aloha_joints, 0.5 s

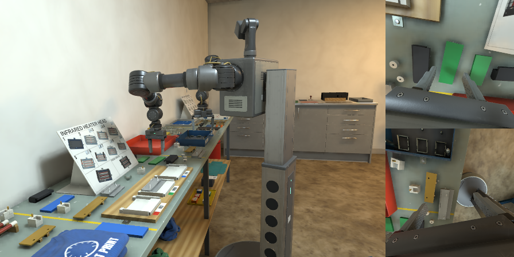R joints 106 8 -118 123 -60 0 69, 397 -90 147, 0 0 -100, -75 -66 0, 110. L joints 89 30 -114 100 -66 -5 84, 505 231 62, 0 0 -100, 96 27 0, 62. Torso joints 834. Base. Camera -498 1322 461, 56 -81 -18, -83 -56 -2
[1.559, 0.521, -1.984, 1.740, -1.156, -0.080, 1.474, 0.57, 1.852, 0.145, -2.066, 2.145, -1.047, 0.001, 1.206, 1.00, 0.834, 0.000, 0.000, 0.000]

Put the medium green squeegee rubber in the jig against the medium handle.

[1.473, 0.496, -2.030, 1.651, -1.071, -0.126, 1.413, 0.57, 1.848, 0.144, -2.069, 2.145, -1.046, -0.005, 1.206, 1.00, 0.836, 0.000, 0.000, 0.000]
